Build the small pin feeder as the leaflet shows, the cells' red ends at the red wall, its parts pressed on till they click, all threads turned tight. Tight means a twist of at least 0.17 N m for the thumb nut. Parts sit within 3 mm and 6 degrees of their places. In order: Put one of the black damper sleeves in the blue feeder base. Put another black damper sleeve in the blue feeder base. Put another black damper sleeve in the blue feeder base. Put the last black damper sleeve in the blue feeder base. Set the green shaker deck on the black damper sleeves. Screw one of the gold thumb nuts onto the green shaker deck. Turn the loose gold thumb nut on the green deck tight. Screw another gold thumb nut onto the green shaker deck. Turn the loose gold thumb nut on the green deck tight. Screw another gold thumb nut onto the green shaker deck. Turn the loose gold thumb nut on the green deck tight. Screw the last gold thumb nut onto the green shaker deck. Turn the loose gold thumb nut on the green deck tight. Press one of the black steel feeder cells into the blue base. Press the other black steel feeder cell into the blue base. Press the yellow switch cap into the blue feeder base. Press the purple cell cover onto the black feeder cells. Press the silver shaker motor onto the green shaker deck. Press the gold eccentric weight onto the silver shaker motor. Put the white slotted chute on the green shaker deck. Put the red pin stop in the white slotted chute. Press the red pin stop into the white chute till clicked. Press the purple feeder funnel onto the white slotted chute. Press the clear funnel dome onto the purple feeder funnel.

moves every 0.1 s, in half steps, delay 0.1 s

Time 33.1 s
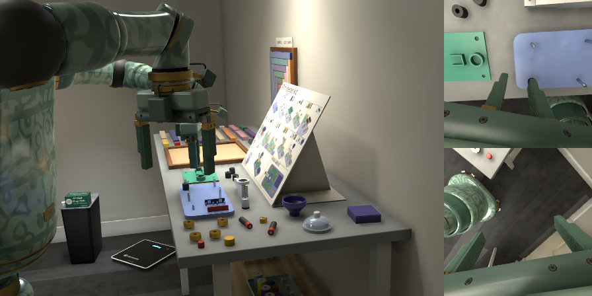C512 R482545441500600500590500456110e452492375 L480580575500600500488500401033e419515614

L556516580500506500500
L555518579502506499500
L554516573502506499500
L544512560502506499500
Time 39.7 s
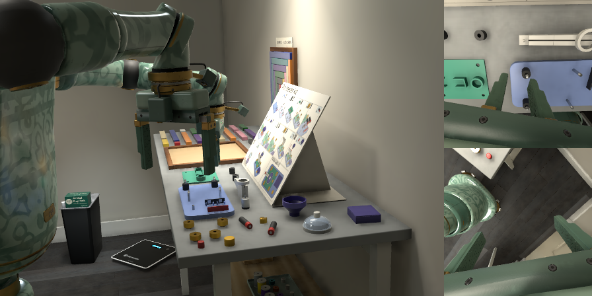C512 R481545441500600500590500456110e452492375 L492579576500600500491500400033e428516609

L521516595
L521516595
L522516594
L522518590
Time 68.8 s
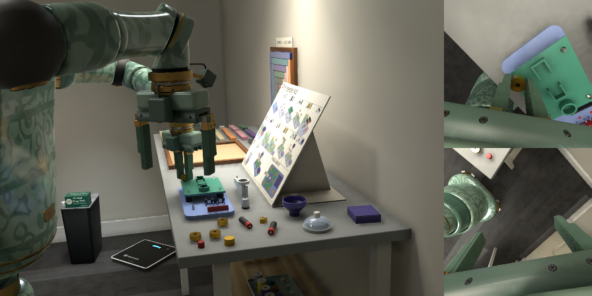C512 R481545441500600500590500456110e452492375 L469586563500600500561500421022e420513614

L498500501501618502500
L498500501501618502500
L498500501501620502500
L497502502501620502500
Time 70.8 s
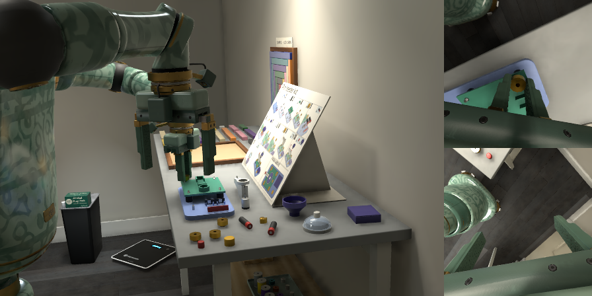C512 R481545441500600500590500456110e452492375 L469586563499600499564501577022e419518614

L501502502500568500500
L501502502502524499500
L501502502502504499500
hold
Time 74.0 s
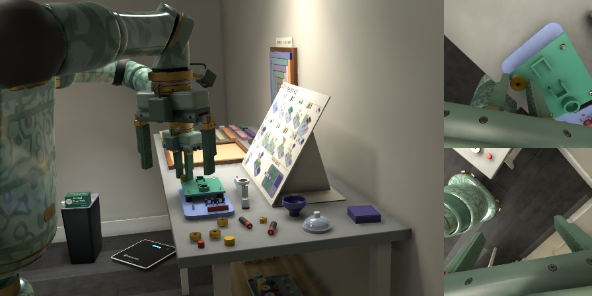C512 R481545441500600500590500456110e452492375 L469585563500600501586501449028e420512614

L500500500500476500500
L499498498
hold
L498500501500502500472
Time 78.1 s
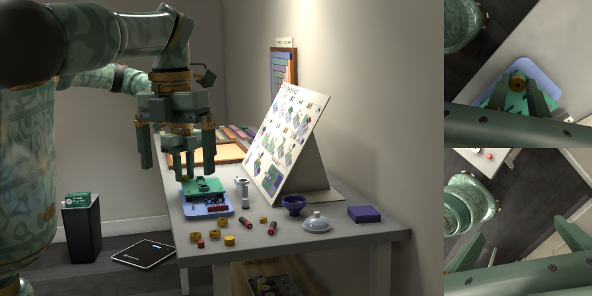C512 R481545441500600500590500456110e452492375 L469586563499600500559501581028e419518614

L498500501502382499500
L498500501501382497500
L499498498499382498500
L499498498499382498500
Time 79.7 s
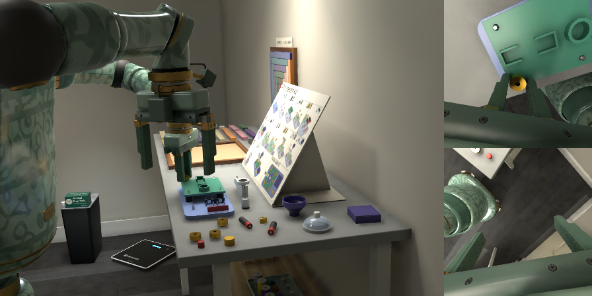C512 R481545441500600500590500456110e452492375 L469586563500600500481500402028e420514614

L500498500500380500500
L500498500499382498500
L497500499499382498500
L497500499500382500500
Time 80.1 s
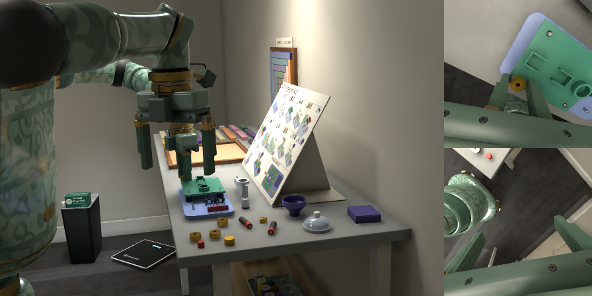C512 R481545441500600500590500456110e452492375 L469586563500600500565500424028e420513614

L500498500500390500500
L500498500499430498500
hold
hold
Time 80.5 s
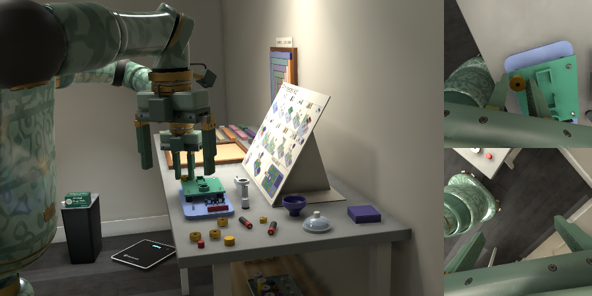C512 R481545441500600500590500456110e452492375 L469586563500600500595500468028e420513614

hold
L500498500500512500472
L500498500501530502500
L500500500501566502500
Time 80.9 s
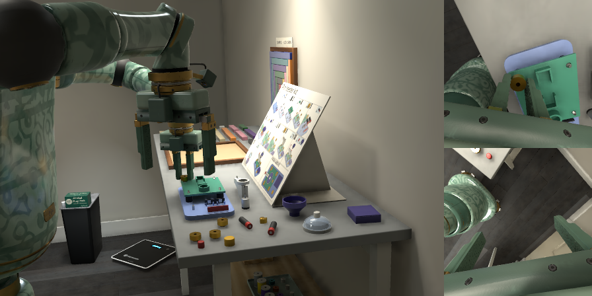C512 R481545441500600500590500456110e452492375 L469586563500600500591500458022e420513614

L500502500500600500500e503500498
L500502500500616500500
L500502500501620502500
L500502500501618502500
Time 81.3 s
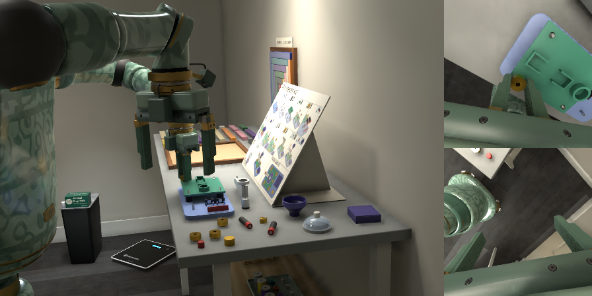C512 R481545441500600500590500456110e452492375 L469586563500600500531500405022e420514614

L500502500500618500500
L500502500502620499500
L500502500502618499500
L500502500501618502500
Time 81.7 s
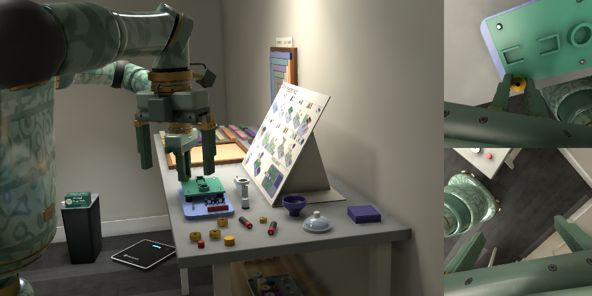C512 R481545441500600500590500456110e452492375 L469586563500600500446500416022e419515614

L500502500501620502500e503502498
L500502500500620500500
L500502500500618500500
L500502500500618500500
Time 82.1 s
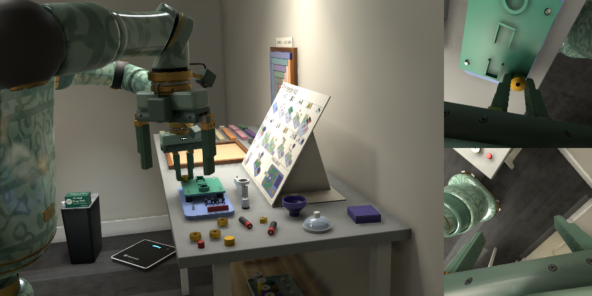C512 R481545441500600500590500456110e452492375 L469586563500600499400500491022e419516614

L500502500500618500500
L500502500501618502500
L500502500501618502500e503502498
L500502500500620500500
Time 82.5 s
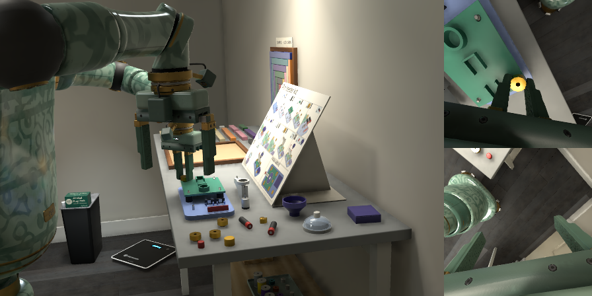C512 R481545441500600500590500456110e452492375 L469586563500600499430500572022e419516614

L500502500500620500500
L498502501500618500500
L498502501501618502500
L498502501501620502500
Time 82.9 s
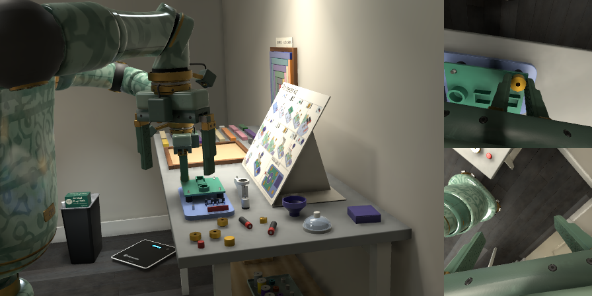C512 R481545441500600500590500456110e452492375 L469586563500600499513501599022e419518614

L500502500500620500500e502500499
L500502500500618500500
L498502501500610500500
L498502501500570500500
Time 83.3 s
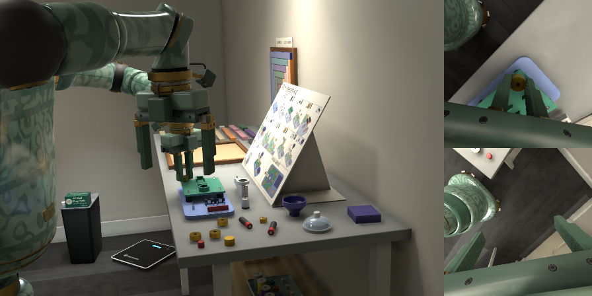C512 R481545441500600500590500456110e452492375 L469586563500600500584501554022e419518614

hold
hold
hold
L498502501500488500510
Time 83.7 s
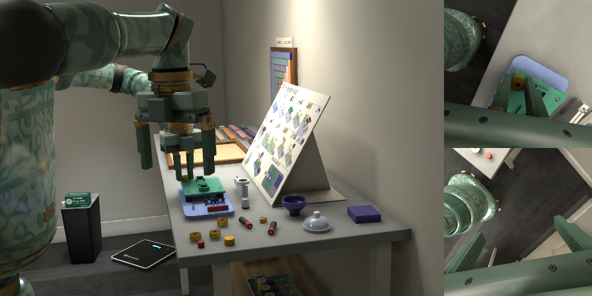C512 R481545441500600500590500456110e452492375 L469586563500600499590501544022e419518614

L498502501502470499506
L498502501502432499500
L499500498500398500500
L499500498499384498500
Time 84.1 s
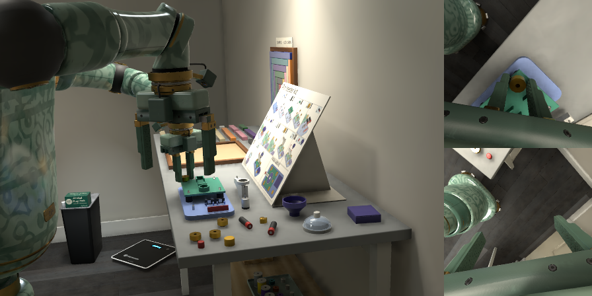C512 R481545441500600500590500456110e452492375 L469587563499600500559500581028e419518614

L499498498499382498500
L500498500500382500500
L500498500500382500500e504490500
L500500500499380498500
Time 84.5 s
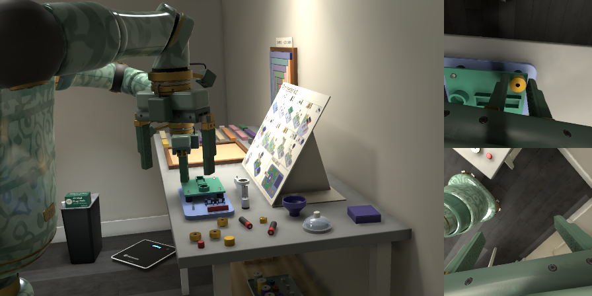C512 R481545441500600500590500456110e452492375 L469586563500600499474500597028e419517614

L500498500499380498500
L497498499500382500500
L500500500500382500500
L500500500500382500500
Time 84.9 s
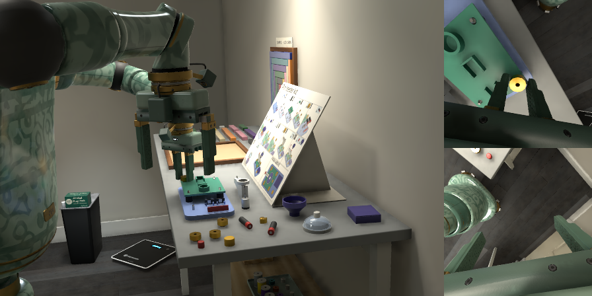C512 R481545441500600500590500456110e452492375 L469586563500600499408500540028e419516614

L500498500500382500500
L499498498500382500500
L499500498502380499500e505488501
L498500501502380499500
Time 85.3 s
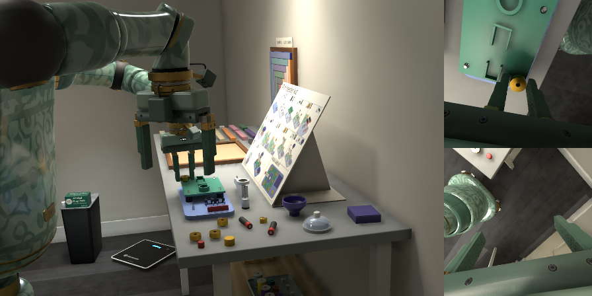C512 R481545441500600500590500456110e452492375 L469587563500600500412500453028e420515614

L500498500499382498500
L500498500499382498500
L498498501499382498500
L498498501499382498500
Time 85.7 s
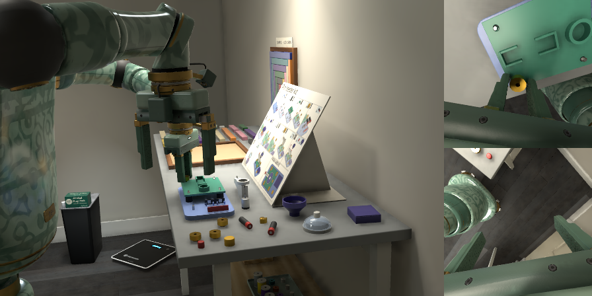C512 R481545441500600500590500456110e452492375 L469586563501600500481500402028e420514614

L500500500500382500500
L499500498500380500500
L499498498499380498500
L498498501499382498500
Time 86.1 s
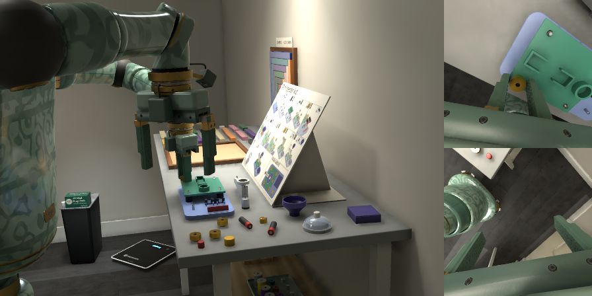C512 R481545441500600500590500456110e452492375 L469586563500600501566501424028e420514614

L498498501499390498500
L500500500500432500500
L500500500500476500500
hold
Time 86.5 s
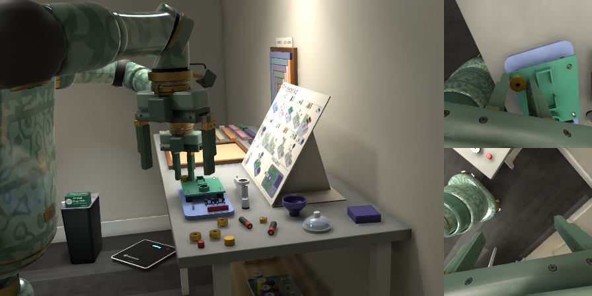C512 R481545441500600500590500456110e452492375 L469586563500600501595501468028e420513614

hold
L497498499500514500472
L499498498500532500500e503496498
L500500500500566500500
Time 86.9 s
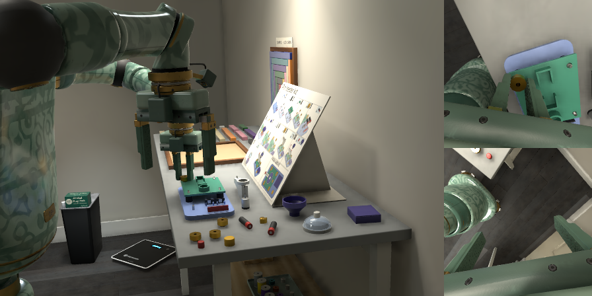C512 R481545441500600500590500456110e452492375 L469586563500600500591500458023e420513614

L500500500500600500500
L500502500501616502500
L500502500501618502500
L500502500501618502500
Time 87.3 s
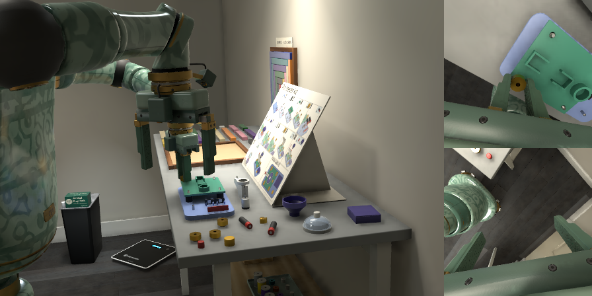C512 R481545441500600500590500456110e452492375 L469586563500600500532500405023e420514614

L500502500501618502500
L500502500501618502500e502502499
L500502500500620500500
L500502500500620500500
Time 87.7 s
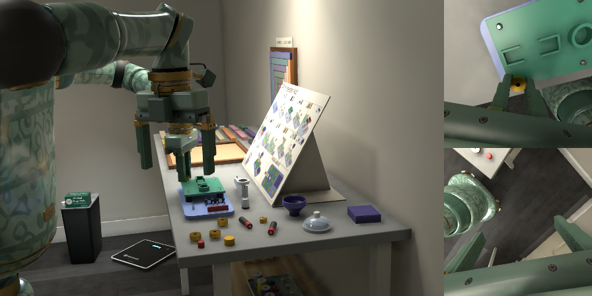C512 R481545441500600500590500456110e452492375 L469586563500600500445500416022e420515614

L500502500500618500500
L500502500500618500500
L500502500501618502500
L500502500503620501500e503502498
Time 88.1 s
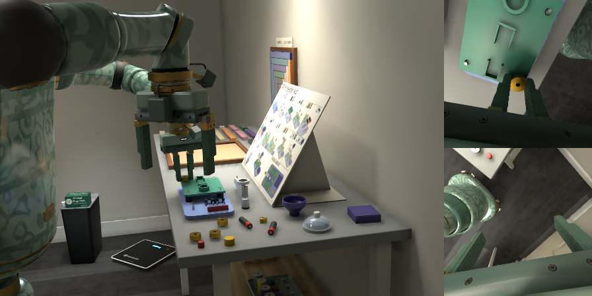C512 R481545441500600500590500456110e452492375 L469586563500600499400500490022e419516614

L500502500500620500500
L500502500500618500500
L500502500500618500500
L500502500501618502500
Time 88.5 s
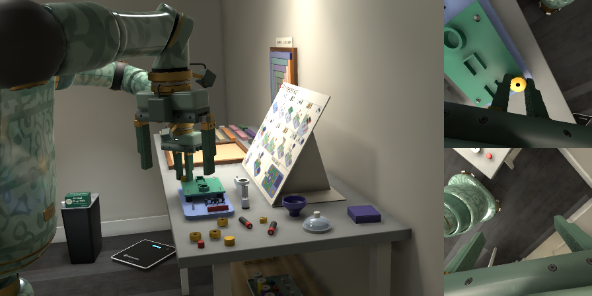C512 R481545441500600500590500456110e452492375 L469586563500600499430501572022e419517614

L500502500501618502500
L500502500500620500500e502500499
L500502500500620500500
L500502500500618500500
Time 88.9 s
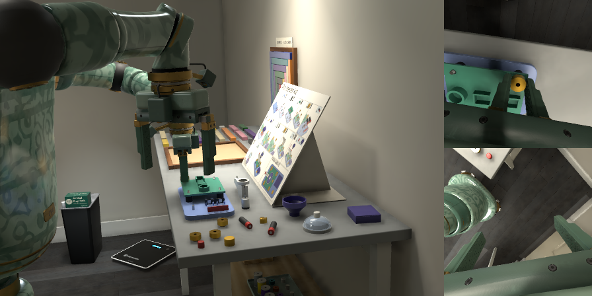C512 R481545441500600500590500456110e452492375 L469586563500600499513501599022e419517614

L500502500501618502500
L500502500501620502500
L500502500500610500500
L500502500500568500500
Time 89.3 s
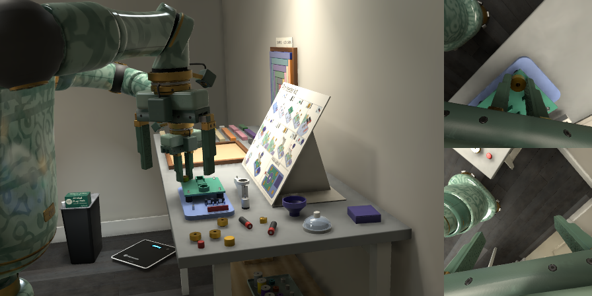C512 R481545441500600500590500456110e452492375 L469586563500600500584500554022e419518613

L500502500500524500500
hold
L500502500500500500500
L500502500500500500510
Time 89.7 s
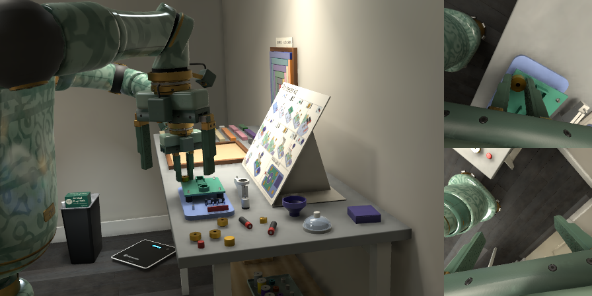C512 R481545441500600500590500456110e452492375 L469586563500600500590500544022e419519613

L500502500500500500506
L500502500500498500500
L497500499500488500500
L497498499500470500500
